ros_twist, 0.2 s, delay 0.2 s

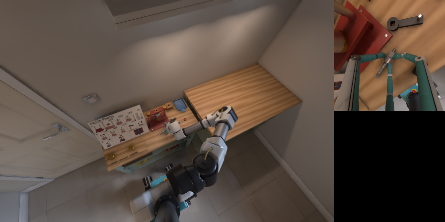R 461 -247 19, 36 3 -93, -92 -18 -36, 22, tips 0 -20 198, 13 9 197, -13 10 198. Camera 37 -39 1212, 44 -21 -87, -44 -90 0

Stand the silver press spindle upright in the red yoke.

twist: {linear: {x: 0.002, y: 0.001, z: 0.050}, angular: {x: -0.01, y: -0.02, z: 0.02}}
gripper: {position: 0.006}
thumb: {thumb_x: 0.000, thumb_y: 0.000, thumb_z: 0.000}
index: {index_x: 0.002, index_y: -0.005, index_z: -0.001}
middle: {middle_x: -0.004, middle_y: -0.005, middle_z: 0.000}
